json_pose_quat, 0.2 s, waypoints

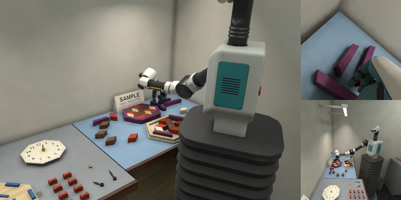R 461 -562 38, 4 8 -100, -47 -88 -9, 16, tips 15 25 124, 15 69 126, 6 43 74, -10 40 66, -21 39 59. Base. Camera -64 926 730, 33 -86 -39, -93 -37 2
{"arm": {"position": [0.461, -0.562, 0.038], "rotation": [0.044, -0.968, 0.245, -0.008], "gripper": 0.016, "thumb": [0.015, 0.025, 0.124], "index": [0.015, 0.069, 0.126], "middle": [0.006, 0.043, 0.074], "ring": [-0.010, 0.040, 0.066], "little": [-0.021, 0.039, 0.059]}, "base": [0.000, 0.000, 0.000]}

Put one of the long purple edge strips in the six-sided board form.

{"arm": {"position": [0.461, -0.562, 0.031], "rotation": [0.044, -0.969, 0.245, -0.009], "gripper": 0.009, "thumb": [0.015, 0.030, 0.124], "index": [0.015, 0.064, 0.125]}}
